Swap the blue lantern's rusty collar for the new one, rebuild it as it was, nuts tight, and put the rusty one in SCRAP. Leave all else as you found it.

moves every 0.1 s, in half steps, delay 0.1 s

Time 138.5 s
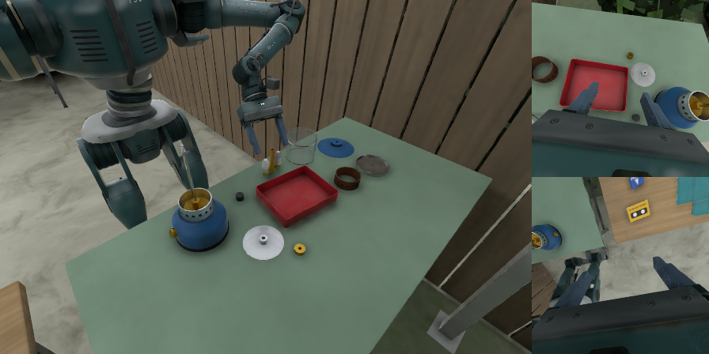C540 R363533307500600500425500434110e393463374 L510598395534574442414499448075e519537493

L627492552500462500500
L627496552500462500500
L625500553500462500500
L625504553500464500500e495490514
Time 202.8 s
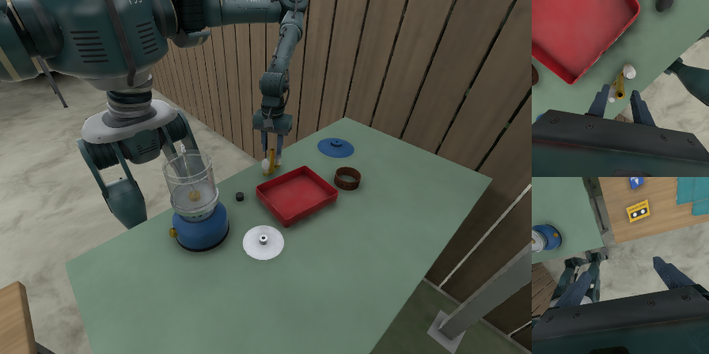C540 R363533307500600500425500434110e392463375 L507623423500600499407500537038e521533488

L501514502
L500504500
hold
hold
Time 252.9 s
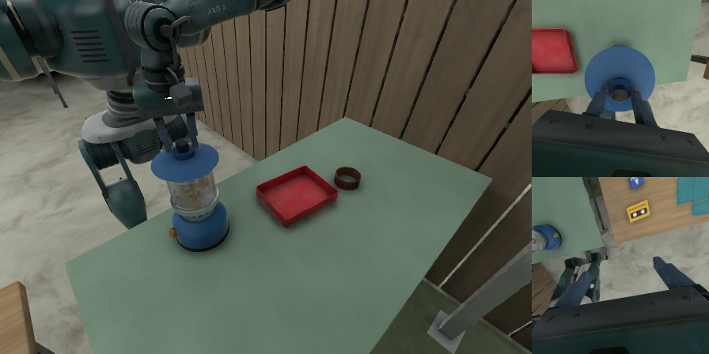C540 R363532307500600500425500434110e392463374 L458576361500600499406499466042e504512420

L500500500500378500500
L500500500500382500500e493480500
L500500500500390500500
L500500500500410500460
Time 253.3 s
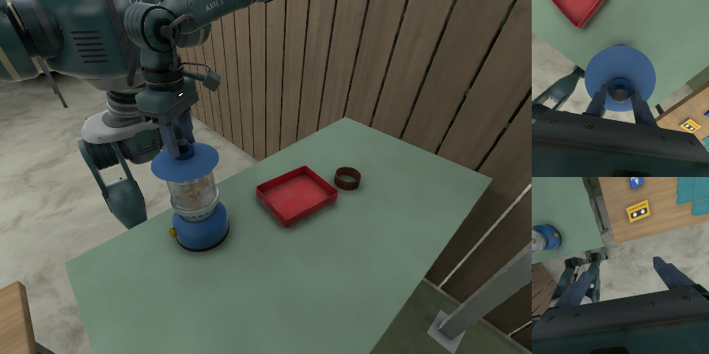C540 R363532307500600500425500434110e392463374 L458576361500600499476499403042e502508421

L499500498500450500460
L499500498500484500462
hold
hold
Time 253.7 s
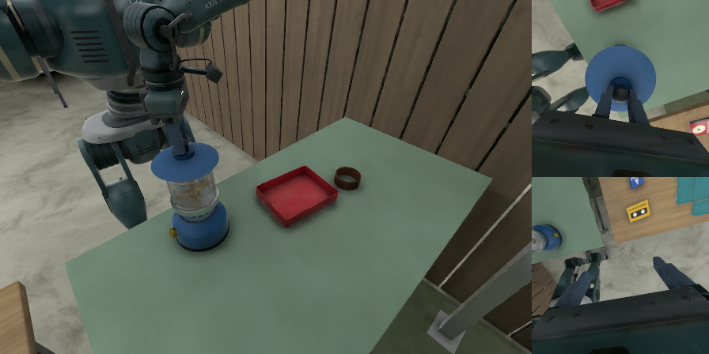C540 R363532307500600500425500434110e392463374 L458576361500600500508500400025e501506420

hold
L500500500498518501500
L500500500498556501500e504506502
L500500500498590501500
L500500497498610501500
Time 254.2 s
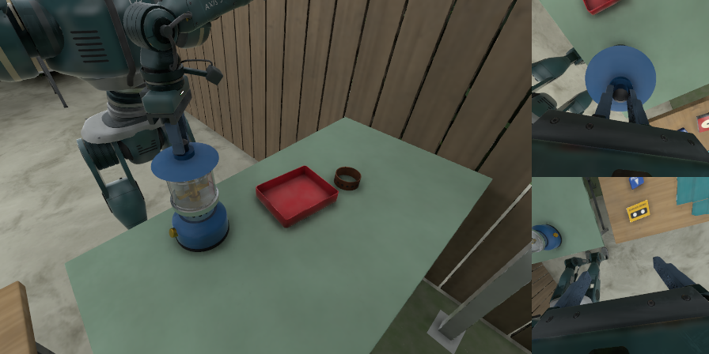C540 R363533307500600500425500434110e392463374 L458576361500600500490500400025e502506421

L500500497498618501500e507520500
L500500497498620501500
L500500497498622501500
L500500497498622501500e507520500
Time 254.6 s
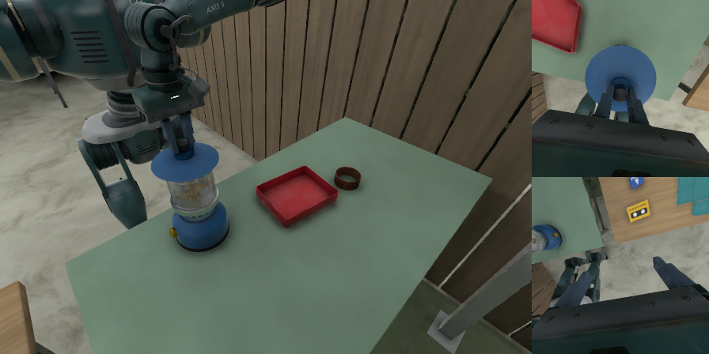C540 R363532307500600500425500434110e392463375 L458576361500600500420500440025e503510421

L500500497498622501500
L500500497500622503500e504516499
L499500496501620502500
L498500497501622502500
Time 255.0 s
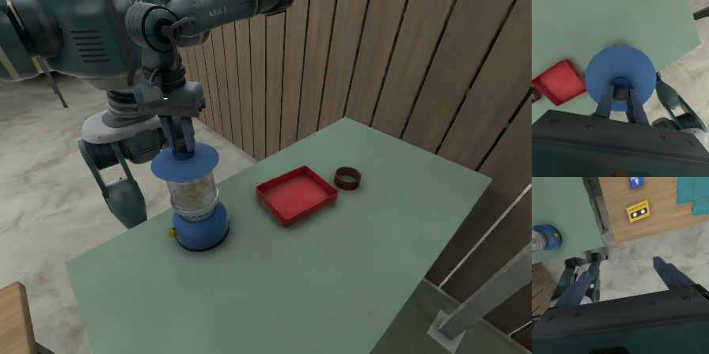C540 R363532307500600500425500434110e392463374 L458576362500600500403500524025e504514420

L499500498500622503500e502512499
L499500498500620503500
L497500500501622502500
L497500500501622502500
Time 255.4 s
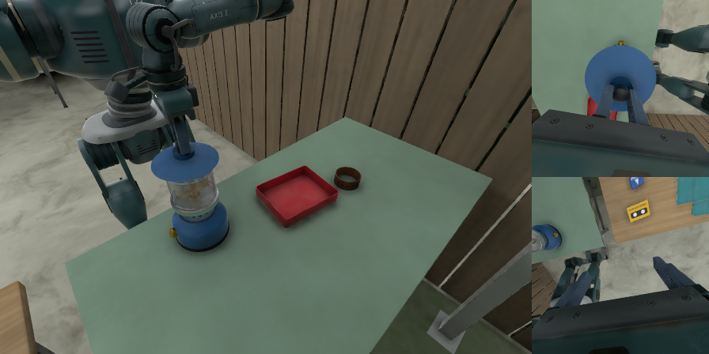C540 R363533307500600500425500434110e392463374 L459576361500600500457500590025e505517420

L497500500501620502500e500512497
L497500500501612502500
L497500500500590500500
L498500501502550499500
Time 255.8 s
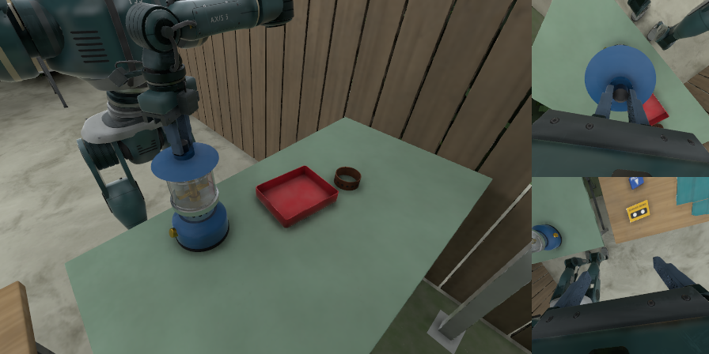C540 R363532307500600500425500434110e392463374 L459576361500600500540500592025e505520420

hold
hold
L498500501502518499500
L498500501502536499500e500498500
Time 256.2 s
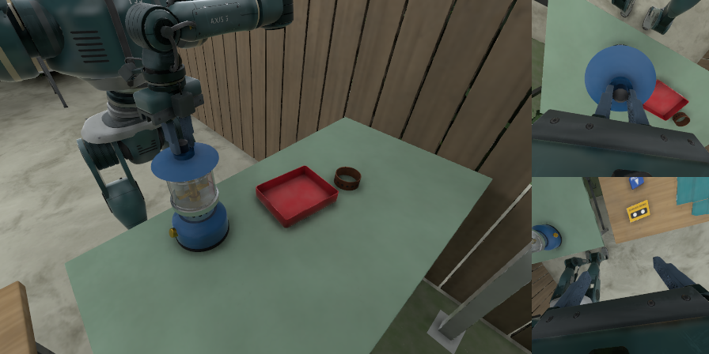C540 R363533307500600500425500434110e392463374 L459576361500600500559500581025e505521420

L498502501502544499500
L498502501502548499500
L498502501502550499500
L498502501502552499500
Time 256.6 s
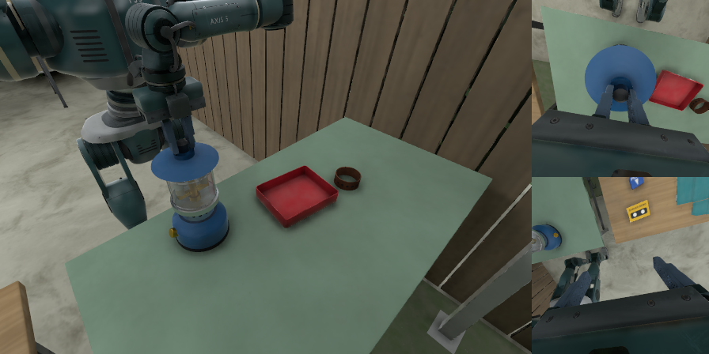C540 R363532307500600500425500434110e392463374 L459576361500600500580500560025e505522420

L498502501502552499500e500502500
L498502501502550499500
L500502503502548499500
L500502503502544499500
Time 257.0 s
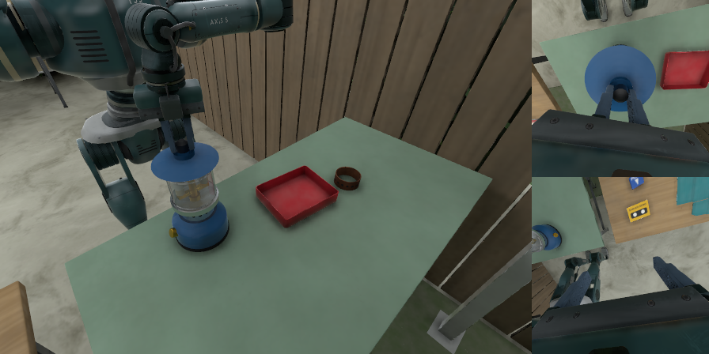C540 R363533307500600500425500434110e392463374 L459576361500600500596500527025e505522420

L500502503500528500500
hold
hold
L501502502502502499510
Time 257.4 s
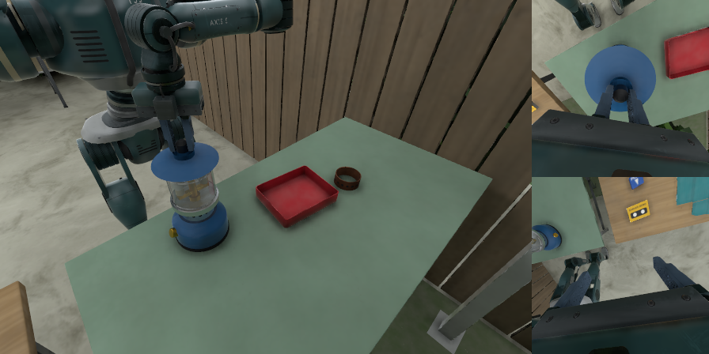C540 R363533307500600500425500434110e392463374 L458576361500600499600500508025e505523420

hold
hold
hold
L500498500500500500508
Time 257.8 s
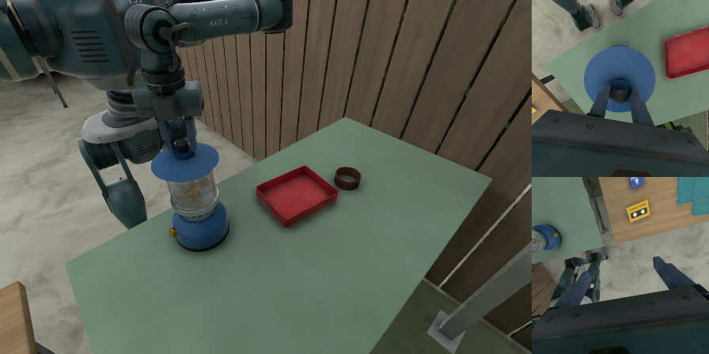C540 R363532307500600500425500434110e392463374 L459576361501600500600499507035e505523419

L500490500
L500480500
L499466498e496476501
L503456500500498500540
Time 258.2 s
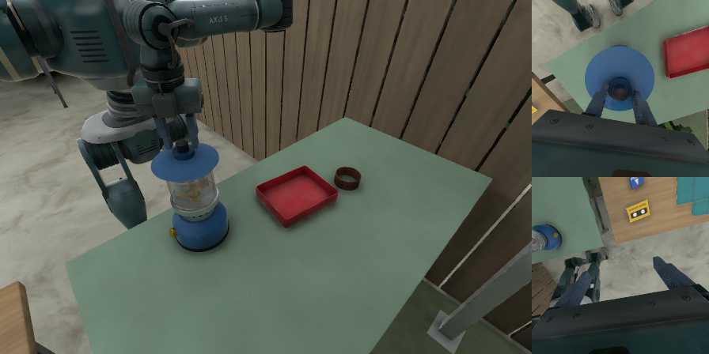C540 R363532307500600500425500434110e392463374 L459574361501600500600499507043e505522420

L523450510500484500540
L550450523500464500540
L585472539500442500540
L607496549501426502532e553498583
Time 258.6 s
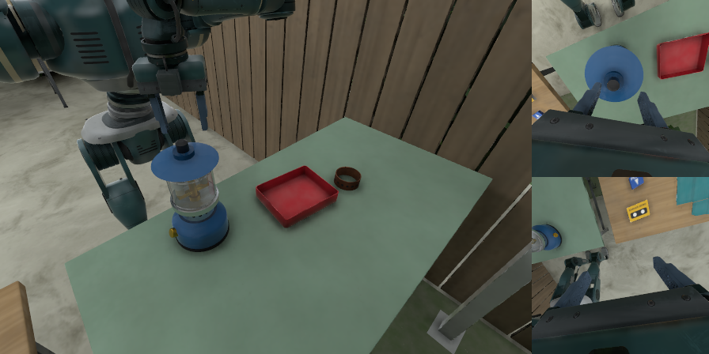C540 R363533307500600500425500434110e392464375 L463564363501600500598499519070e507517424

L614514552501418502500e550504590
L606522548500416500500e539508581
L595528543500416500500e531516574
L589530541500414500500e525516569
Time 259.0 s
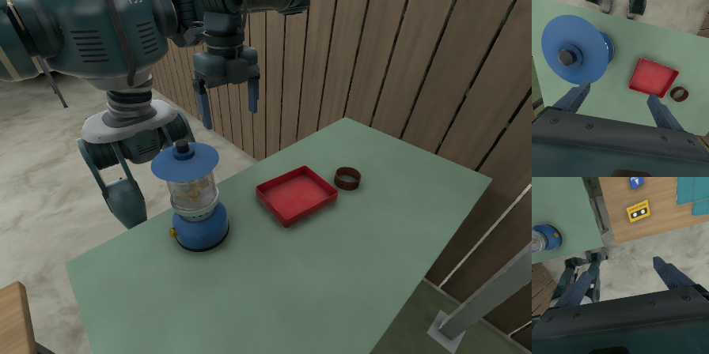C540 R363533307500600500425500434110e392463374 L486566374499600500572500570102e517517441

L586532538502414499500e519514561
L583534537502414499500e514512555
L578534534502416499500
L577534535500416500500
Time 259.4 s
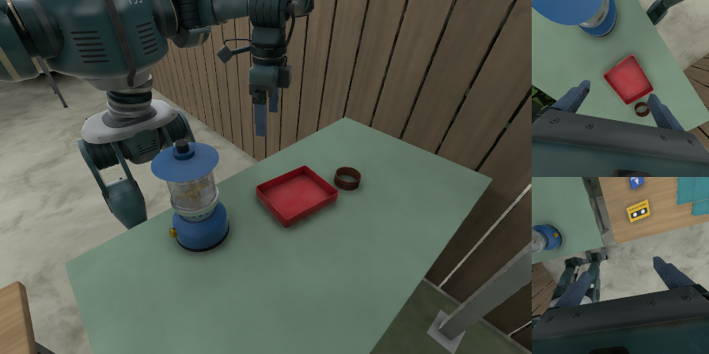C540 R363533307500600500425500434110e392463374 L504572382499600500517500599102e522520455

L574536535500416500500
L574538535502414499500
L574540532502414499500
L574542532500414500500e502510529
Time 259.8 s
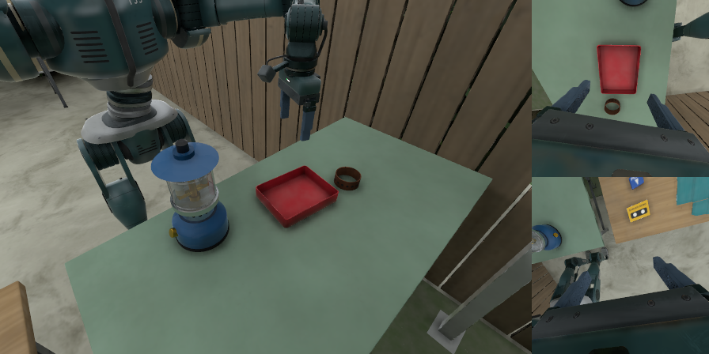C540 R363532307500600500425500434110e392463374 L520580389499600500456500590102e523525464

L571542531499416498500
L571544531500416497500
L573548533502414499500
L573552533500414500500
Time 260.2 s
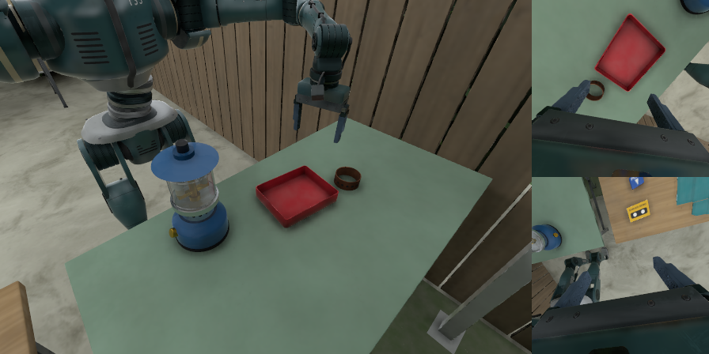C540 R363533307500600500425500434110e392464375 L534588395499600499415500553102e524528470

L574558535500416500500
L575564533500416500500e500522500
L575572533499416498500e499522496
L574582532500416497500e500530480
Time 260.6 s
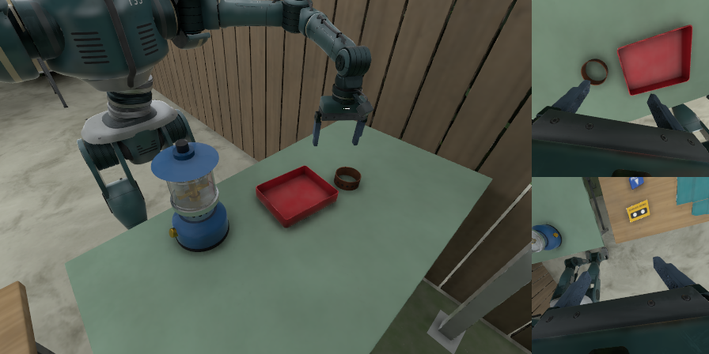C540 R363532307500600500425500434110e392464375 L552602403499600499401498485102e524533471

L568598531502420499500
L558604524500430500500
L536586515499450498500
L515558506499470498500
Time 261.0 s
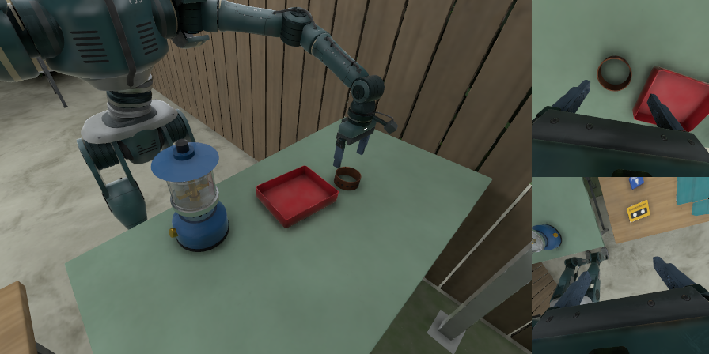C540 R363533307500600500425500434110e392463374 L566621410499600499426499433102e523542466

L503528500499486498500
L500510500
hold
hold
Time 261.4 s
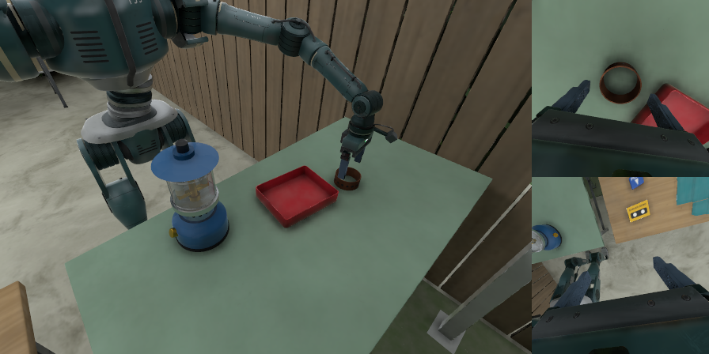C540 R363533307500600500425500434110e392463374 L568629411500600499436499423102e522546463

L502524499
L502548499
L499556498503500500500
L499544498503500500472
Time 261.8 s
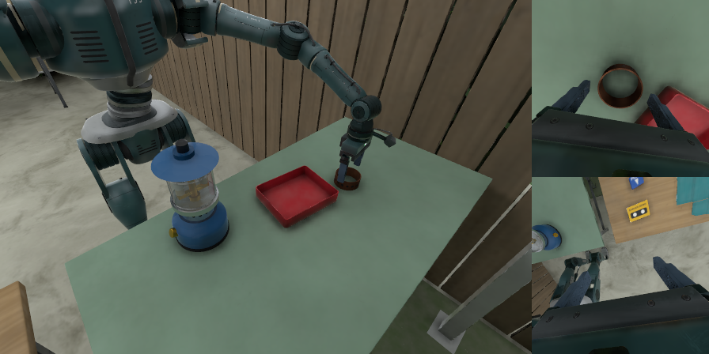C540 R363533307500600500425500434110e392463374 L569634411500600499436499423102e521549461

L500526500
hold
hold
hold
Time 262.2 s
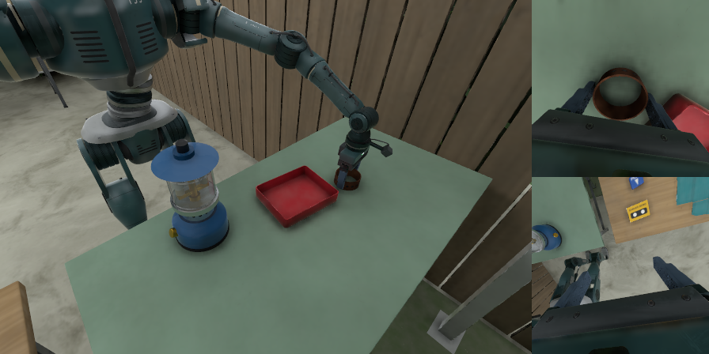C540 R363533307500600500425500434110e392463374 L569640411500600500436500423081e519553457

hold
L500496500500500500492
L500484500
L498468497e508474514
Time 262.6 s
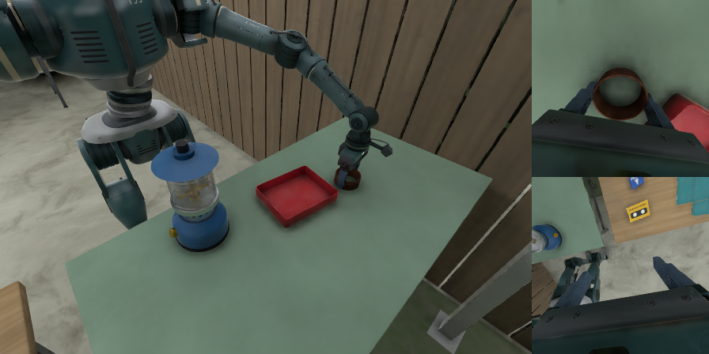C540 R363533307500600500425500434110e392463374 L569640411500600500436500423080e519553457

L484442492e514454529
L464424485
L433428471
L403448458
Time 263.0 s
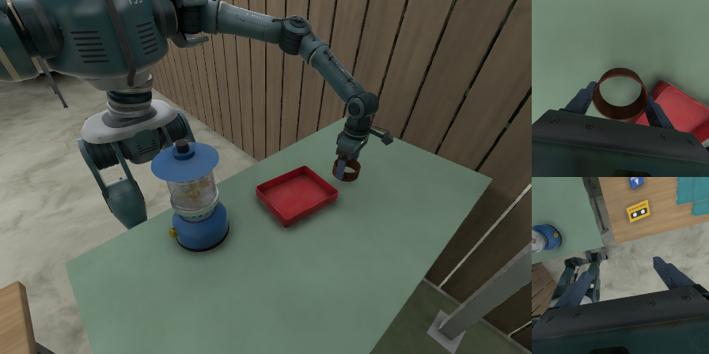C540 R363532307500600500425500434110e392463374 L563627408500600500436500423080e522545463

L387472450500502500500
L381490449e500488497
L384502450e500492477
L394508452
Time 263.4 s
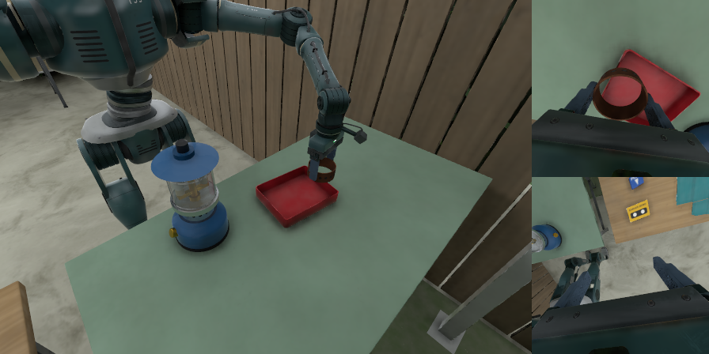C540 R363532307500600500425500434110e392463374 L540622398501600500435500424080e523540466

L421510465
L448508477
L477506490
L493502498
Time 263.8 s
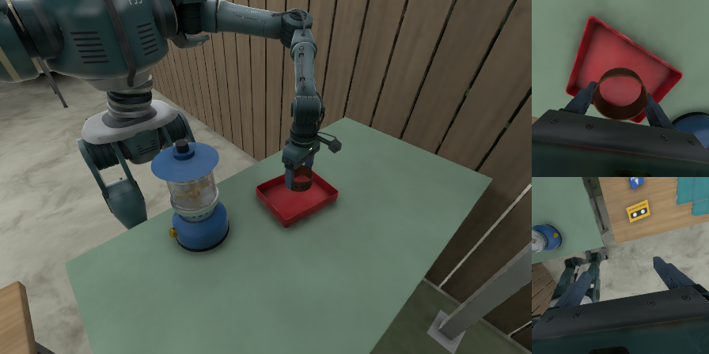C540 R363532307500600500425500434110e392464375 L525624391500600500435500424080e523541461

hold
hold
L499520498
L498544497498500501500
L498562497
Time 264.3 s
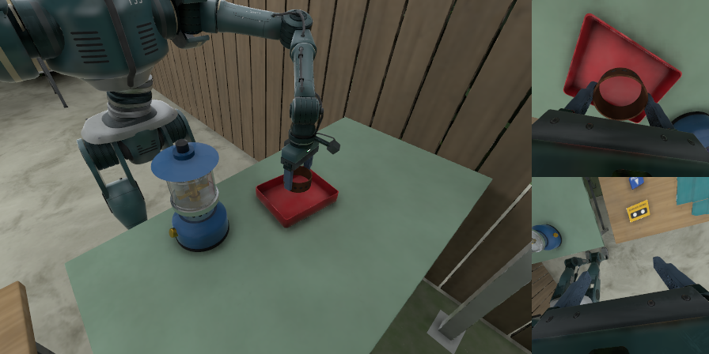C540 R363532307500600500425500434110e392464375 L525625391500600500435500424080e522541460

L500564497
L500550500
L500530500
L500512500
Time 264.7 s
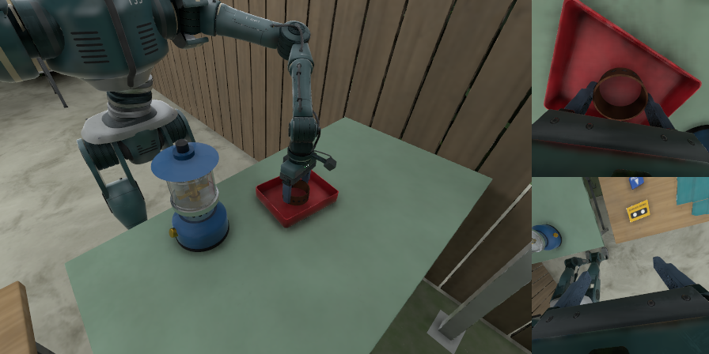C540 R363533307500600500425500434110e392464375 L524637391499600499435499424080e521548457

hold
hold
L500500500500500500510
L500500500500500500508
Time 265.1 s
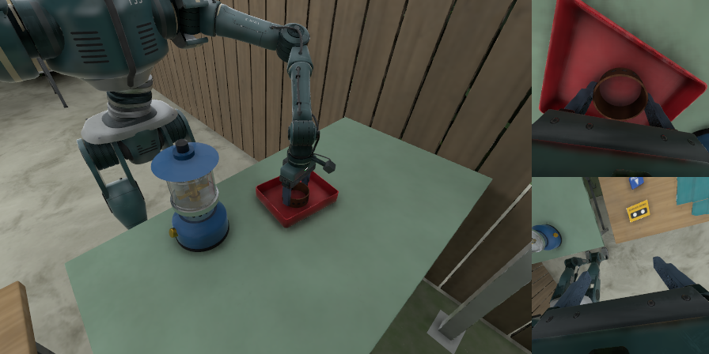C540 R363533307500600500425500434110e392464375 L524639391500600499435499424080e521549457

hold
hold
L500496500500500500508
L500486500e503486500
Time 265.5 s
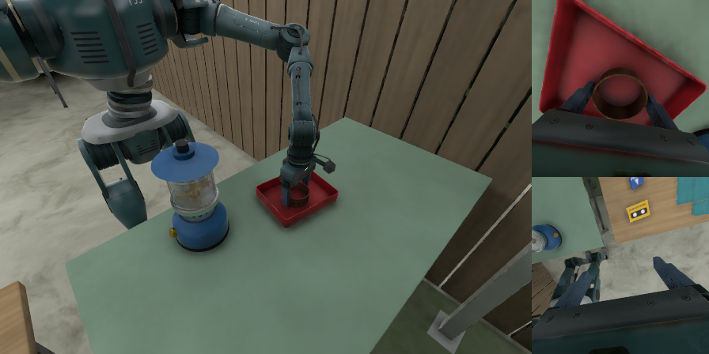C540 R363533307500600500425500434110e392464375 L524639391500600499435499424088e521549457

L502468499
L502450499
L493426508500500500514
L480400517
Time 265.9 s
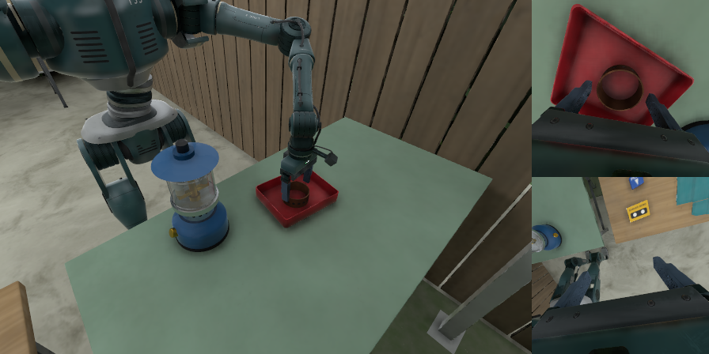C540 R363533307500600500425500434110e392463375 L524631391500600499435499424100e522545458

L468386531e510444550
L460388543501500502500e506448558
L452394549e503452560
L449402551
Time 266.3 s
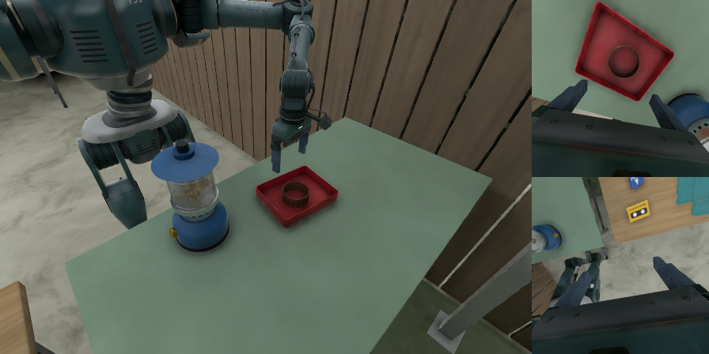C540 R363532307500600500425500434110e392463374 L517608398500600499435499424110e524535469

L455420547
L467446533
L482470519
hold
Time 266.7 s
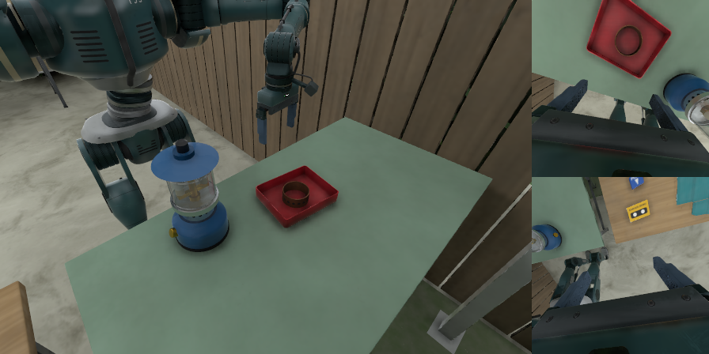C540 R363532307500600500425500434110e392463374 L509593406500600499435499424110e523528479

L498498501
hold
hold
hold
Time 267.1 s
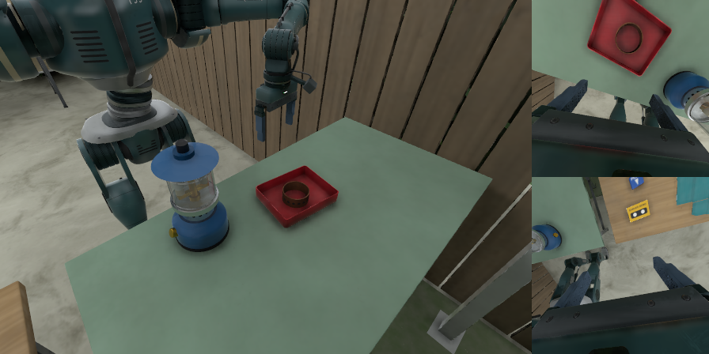C540 R363533307500600500425500434110e392463374 L508592407499600499435499424110e523528480

hold
hold
hold
hold
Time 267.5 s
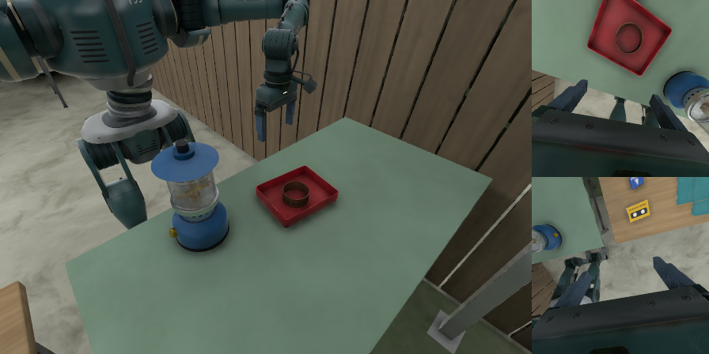C540 R363532307500600500425500434110e392463374 L508593407499600499435499424110e523528480

done
